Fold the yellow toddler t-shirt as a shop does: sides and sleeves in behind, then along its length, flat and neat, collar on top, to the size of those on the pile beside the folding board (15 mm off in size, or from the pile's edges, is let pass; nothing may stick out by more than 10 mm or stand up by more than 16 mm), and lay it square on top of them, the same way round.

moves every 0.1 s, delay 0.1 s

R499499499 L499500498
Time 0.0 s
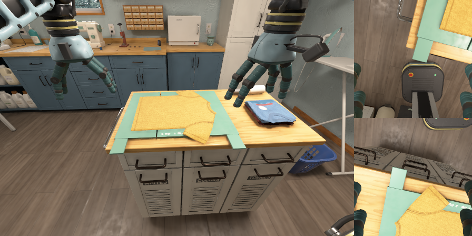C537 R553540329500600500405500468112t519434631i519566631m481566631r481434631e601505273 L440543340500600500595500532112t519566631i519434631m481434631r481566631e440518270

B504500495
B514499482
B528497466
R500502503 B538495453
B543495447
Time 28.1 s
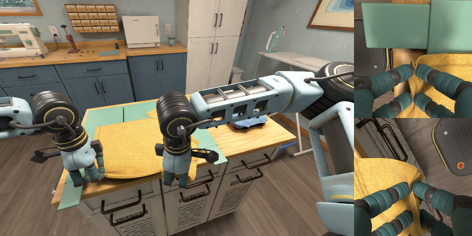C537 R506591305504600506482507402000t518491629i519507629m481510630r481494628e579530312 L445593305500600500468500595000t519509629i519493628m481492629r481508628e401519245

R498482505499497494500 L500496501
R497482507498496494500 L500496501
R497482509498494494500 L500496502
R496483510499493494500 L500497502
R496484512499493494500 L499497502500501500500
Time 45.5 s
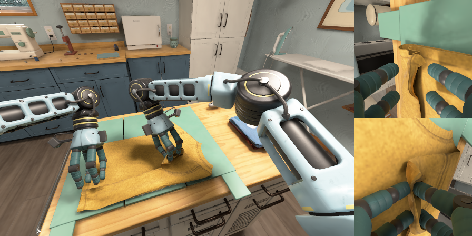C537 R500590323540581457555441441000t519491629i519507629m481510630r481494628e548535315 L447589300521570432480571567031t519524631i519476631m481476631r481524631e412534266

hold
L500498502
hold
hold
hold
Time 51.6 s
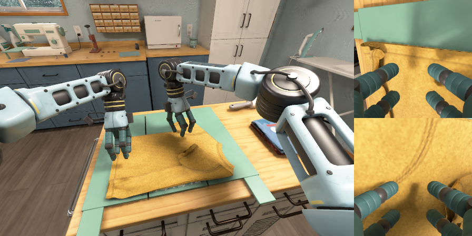C537 R508589352516597479561474425031t519476631i519524631m481524631r481476631e560533315 L459589323509588454483547587031t519524631i519476631m481476631r481524631e431534275

R501500530507498505500 L493499528517500503500
R501500530507498504500 L493500528517500503500
R501500529507498504500 L494500527517500503500
R501500527507498504500 L494500526516500503500
R501500525506498504500 L494500524515500503500
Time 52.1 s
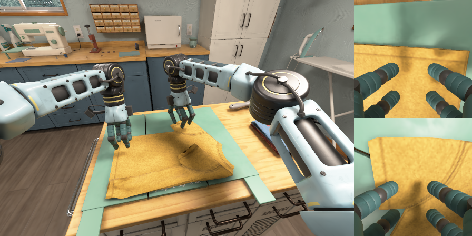C537 R508589364510599488564484425031t519476631i519524631m481524631r481476631e557535316 L456589335505597475481525595031t519524631i519476631m481476631r481524631e432533275

R500500522506499504500 L495500521514500502500
R501500520505499503500 L495500518512500502500
R501500516504499503500 L496499515510500501500
R500500510503499502500 L497499510507500501500
hold
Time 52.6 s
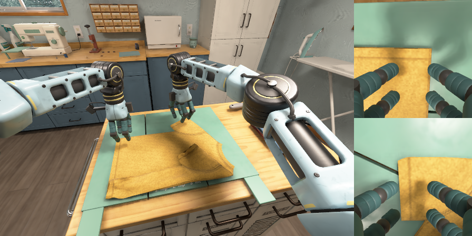C537 R508589373505600494566492425031t519476631i519524631m481524631r481476631e553538316 L454589344502600491480509598031t519524631i519476631m481476631r481524631e432532275

R500499501
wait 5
L500500498
R500499497
hold
L499500498
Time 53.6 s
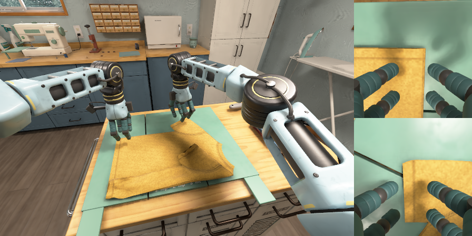C537 R508589374505600495566493425031t519476631i519524631m481524631r481476631e553538316 L454589345502600494480506598031t519524631i519476631m481476631r481524631e432532275

hold
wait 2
R500501499 L500502498
R500504499 L500504498500499500500
R500506499 L500507499
R500508499 L500508500501499500500
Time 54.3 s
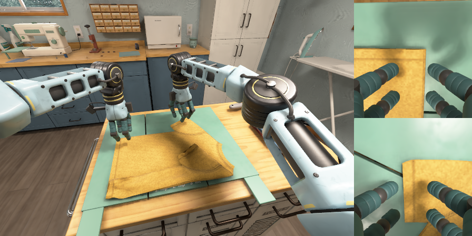C537 R508590374504600495566493425031t519476631i519524631m481524631r481476631e553538316 L454590345502600494480506598031t519524631i519476631m481476631r481524631e432532275

R500509498501500501500 L500509500
R500510498 L500509499
R501509498 L499509499
R500508499 L499508499
R500506499 L499507499
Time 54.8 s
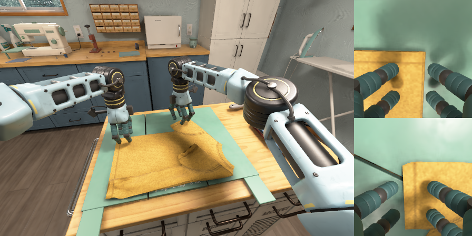C537 R508593374504600496566494425031t519476631i519524631m481524631r481476631e554539317 L454593345501600494479506598031t519524631i519476631m481476631r481524631e431533275

R500505499 L500505499
hold
Rt500501500i500499500m500499500r500501500 L500501498t500499500i500502500m500502500r500499500
R501500497t500505498i500493498m500493498r500508498 L500501497t500493498i500511497m500511497r500490497
R501500497t500510497i500485496m500486496r500515496 Lt500487496i500519493m500519493r500481493
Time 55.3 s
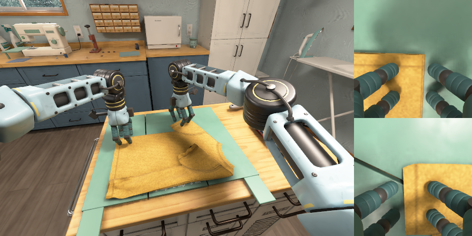C537 R508595375504600496566494425031t519476631i519524631m481524631r481476631e554540317 L454595346502600495479505598031t519524631i519476631m481476631r481524631e431534275

R502500496t500514495i500479492m500479492r500521492 L500501496t500483494i500525490m500525490r500475490
Rt500514495i500479491m500479491r500521491 L500500496t500487496i500520492m500520492r500480492
R502499496t500511496i500484493m500484493r500516493 L501499495t500491497r500487495
R502499496t500507499i500491497m500488496 L501499495t500493498
R502499496t500507498r500512495 L501500495t500492498i500511496m500513495r500486495
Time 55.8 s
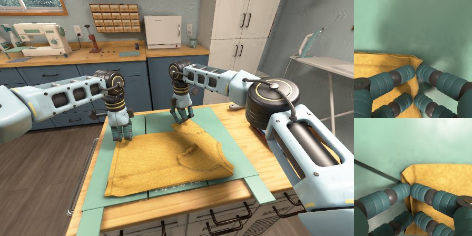C537 R508595374504600496566495425000t519491626i519504624m481508626r481493626e556540317 L454596345502600495479506598000t519510627i519495626m481492627r481508627e430533275

R502500496t500508498i500491497m500487495r500513495 L500500496i500510496r500487495
Rt500507498i500492497m500488495r500513495 Lt500493498i500508497m500511496r500489496
Rt500504499i500495499m500492497r500509497 Lt500495499i500505498m500508497r500492497
Rt500502500i500498500m500495499r500505499 Lt500498500i500502500m500505499r500495499
Rt500500501i500501502m500498500r500502500 L500500498t500499500i500500501m500502500r500498500
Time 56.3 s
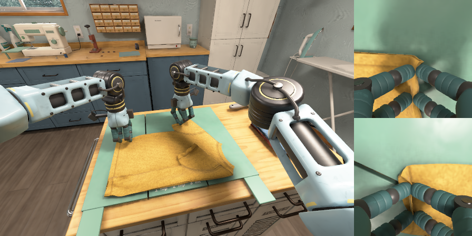C537 R509596373504600496566495425000t519491629i519505627m481508628r481492628e557539317 L454596344502600495479506598000t518510629i519494628m481492629r481508629e429533274

Rt500499502i500503502m500499501r500501501 Lt500500501i500499501m500501500r500500501
R500499498500500499500t500499501i500503502m500501501r500500501 Lt500501501i500498502m500500501r500501501
Rt500499501i500503502r500499501 Li500497502m500499501
Rm500501501 Lr500501501
Ri500503501m500501501r500499501 Lr500501501
Rt500501500i500500501m500499500r500501500 Lt500499500i500500501m500501500r500499500
Rt500505498i500492497m500492497r500508497 Lt500495498i500507497m500508497r500492497
Rt500511495i500484492m500484492r500516492 Lt500489496i500515493m500515493r500484492
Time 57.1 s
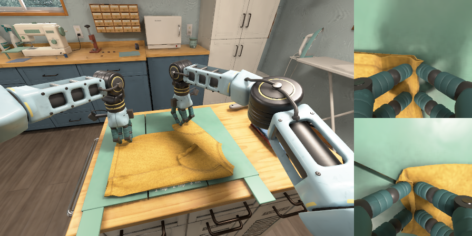C537 R509595373504600496566494425002t519491630i519509630m481509630r481492630e557539317 L454596344502600495479506598002t518510630i519492630m481491630r481509630e429533274

Rt500513494i500480489m500480489r500520489 Lt500487494i500519490m500520490r500479489
Lt500487494i500519490
Rr500520489
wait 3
R500498499 L500499499
R500497499 L500497499
R500495498 L500496498
R501494498 L500495498
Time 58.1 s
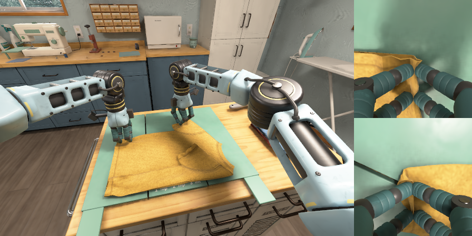C537 R509595373504600496566494425000t519494629i519505628m481507629r481493630e557539317 L454595344502600494479506598000t518509630i519493629m481493629r481508630e429533274

R501493497 L500494498m500520489
R501493497 L500494498t500487494
R500493497 L500494498
R500494498 L500495498
hold
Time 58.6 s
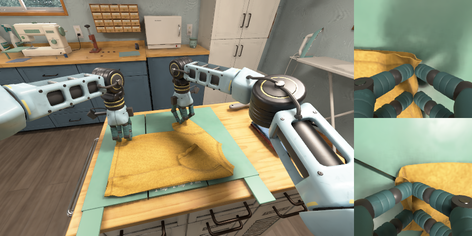C537 R509593372504600496566494425000t519494629i519505628m481507629r481493630e557538317 L454593344502600495479506598000t518509630i519493629m481493630r481508630e429532274

hold
hold
hold
R501496495502502502500 L500499497502499501500e499495496
R502494491504504503500 L500498495505499501500e494488493
R502492487506506504500 L500497493508499502500e490484490
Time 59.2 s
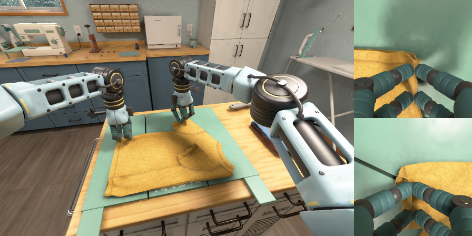C537 R509592372504600497566495425000t519494629i519505628m481507629r481493630e558538316 L454593343501600495479505598000t518509630i519493629m481493630r481508630e429531273

R503491485506506505500 L500496492509500502500
R503491485507507505500e527488493 L500497492510500502500
R503491485507507505500 L501497493510499502500
R502492485507507505500 L501497493510499502500
R502492484506506505500 L501497492509499502500
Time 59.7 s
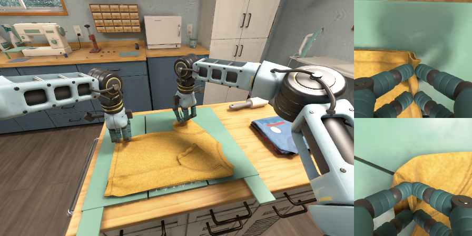C537 R510588367497600506558507419000t519494629i519505628m481507629r481493630e569533314 L455592341498600508478491597000t518509630i519493629m481493629r481508630e424524268

R503492483506506505500 L501497492509500502500
R503493483506506505500 L501498492509500501500r500479488
R503493482507507504500 L501497492510500501500
R503493482507508504500m500480489 L501497491510500502500
R503493481507509504500 L501497490510500502500
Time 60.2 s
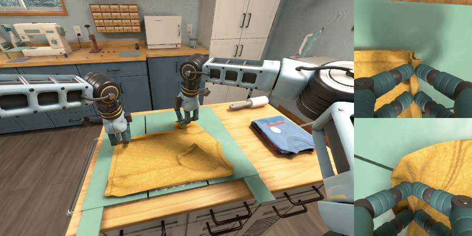C537 R511586361492598516550518415000t519494629i519505628m481507629r481493630e580530311 L455591339495598521478478595000t518509630i519494629m481493629r481509630e421519263

R503492480507509504500 L501497490510500502500
R503492479507509503500 L502497491509500502500
R503493479507509503500 L502498490509500502500e495491490
R504494479507510503500 L501498491510500502500e493494490
R504495479507510503500 L501498490510500502500e492495491
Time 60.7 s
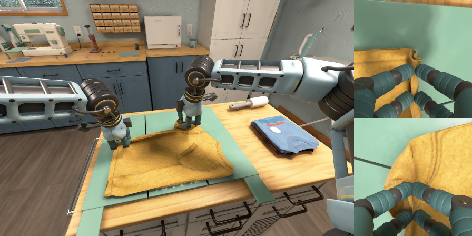C537 R513583354489596527538529412000t519494629i519505628m481507629r481493630e587528307 L456590336492594534479465591000t518509630i519494629m481493629r481509630e419514258

R504496479507510503500 L501498490510500502500e493496491
R503497479507509503500 L502499490510500502500e493497492
R503498479507509502500 L502499491509500502500e494498494
R503499479507509501500 L502500491508501501500e494499495
R503499480506510501500 L501500492508501501500e496498495
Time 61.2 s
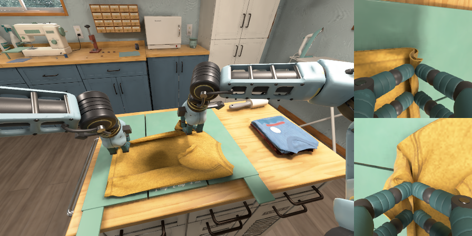C537 R515582347490592538525540412000t519494629i519505628m481507629r481493630e593526303 L456589333489588546480453586000t518509630i519494629m481493629r481509630e416512254

R503500479506510501500 L501500491507501501500
R503500479506510501500 L501500491507500502500
R503500479506510500500 L502499492507500502500
R503500480506510501500 L502500492508501502500
R503501480506510501500 L502500492508501501500e496500497
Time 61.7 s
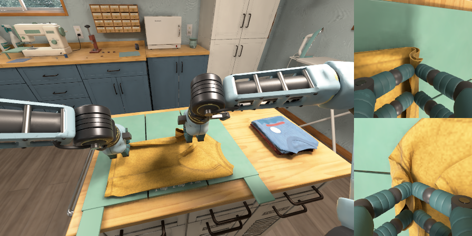C537 R516582339494588547512548413000t519494629i519505628m481507629r481493630e594525302 L457589330488583555482444581000t518509630i519494629m481493629r481509630e415510252

R503501481506510501500 L501500491507501501500e493503498
R503501481506510500500 L501500492507501501500e492505499
R502501482505510500500e490489499 L501500492507500501500e495504499
R502502483505509500500 L501500492506500501500
R502503483504508499500 L501500492506500501500
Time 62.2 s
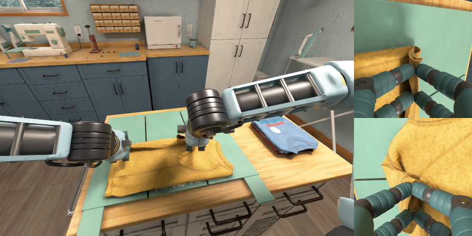C537 R518582332500584555500555416000t519494629i519505628m481507629r481493630e593522301 L458590328487577563484436575000t518509630i519494629m481493629r481509630e414510251

R502504484504508499500 L501500492505500501500
R502505484504508499500t500500503i500501503m500504502r500497502 L501501493505500501500
R502505485505508499500 L501501493505500501500
R502506485505508499500t500501501i500499502 L501501493505500501500
R502507486504508499500t500505500i500495500 L501501493505500501500
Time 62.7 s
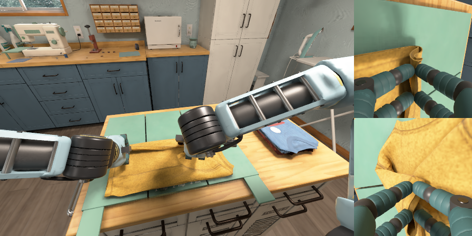C537 R519584326507580560491560421000t519493632i519507631m481510631r481491631e588518301 L458590325486572568485430570000t518509630i519494629m481494629r481509630e413510250

R502508486504508500500t500506499i500494499 L501501493505500501500
R501506489503507500500i500493499r500499500 L501501495504500501500
Rt500506497i500490496m500492497r500508497
Rt500505497i500492496m500493498r500507498
hold
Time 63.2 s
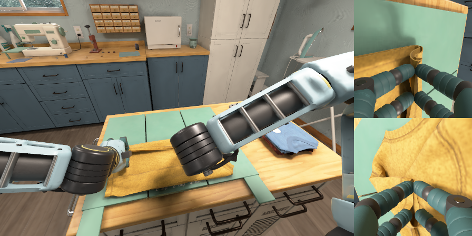C537 R519587322513577562484564424000t519495632i519506633m481508630r481493630e582516303 L459590324485568572486427566000t518509630i519494629m481494629r481509630e413510250

Rt500504498i500493496r500504499
R500500499t500504498
Ri500494497
Rt500503498
R500499500498500500500t500497499i500501498m500502499r500497499
R499499502496499501500t500486500i500513500m500512501r500487501
R498499504494499502500t500479500i500521500m500518501r500480501
R498499505492498502500t500481500i500520500m500517501r500482501
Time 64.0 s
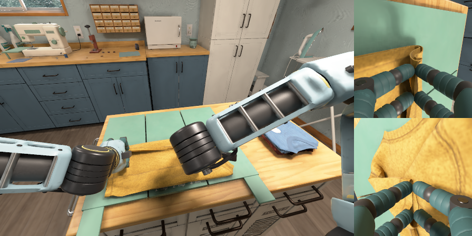C537 R519587322513578561484562423002t519490631i519508631m481510630r481491630e582516303 L459590324485568572486426566000t518509630i519494629m481494629r481509630e413510250

R498499506490499502500t500489500
R497499507489498502500
R497499508489498502500i500502500
R497499508488498503500
R497499508488498503500t500501500i500499500
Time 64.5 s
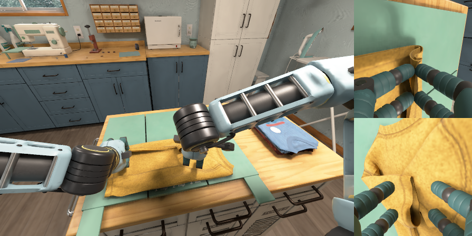C537 R518587325510586550484551415040t519472631i519528631m481526631r481474631e586519303 L459590324485568572486426566000t518509630i519494629m481494629r481509630e413510250

R497499509487498503500
R497500509487498503500
R496500509487498503500
R496500508488498503500
R497499508489498503500
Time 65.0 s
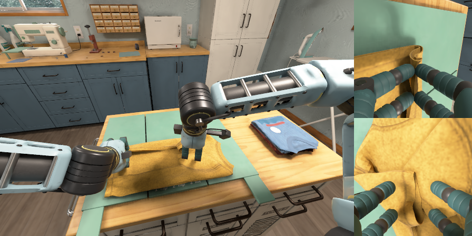C537 R517587328506594534485534407038t519473631i519527631m481527631r481473631e589523304 L459590324485568572486426566000t518509630i519494629m481494629r481509630e413510250

R497499507489498502500
R498499506490498502500
R498499506491499502500
R498500505493499502500
hold
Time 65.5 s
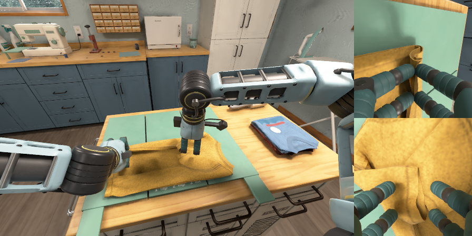C537 R515587331503598519487519403038t519473631i519527631m481527631r481473631e589526306 L459590324485568572486426566000t518509630i519494629m481494629r481509630e413510250

hold
R500499500499500500500
R500499499
hold
hold
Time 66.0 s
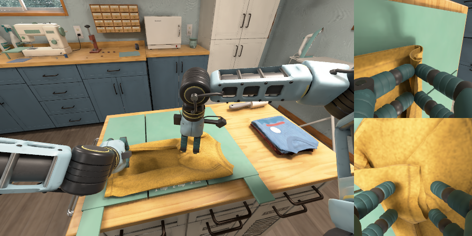C537 R515587332502599515487515402038t519473631i519527631m481527631r481473631e589527306 L459590324485568572486426566000t518509630i519494629m481494629r481509630e413510250

R500501499500499500500
R500503500499498500500
R500504500499497500500
R500505501498496500500
R500506501498496500500
R500507501497495500500
